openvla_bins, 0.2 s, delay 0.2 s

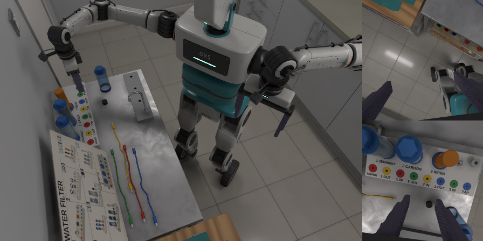R -443 -157 1223, -1 59 81, -40 -75 54, 52. L 243 6 899, 0 58 81, -84 -45 32, 128. Base. Camera 1962, 0 -58 -81

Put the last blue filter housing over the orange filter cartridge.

133 115 140 126 103 91 104 128 128 128 128 128 128 255 128 128 128
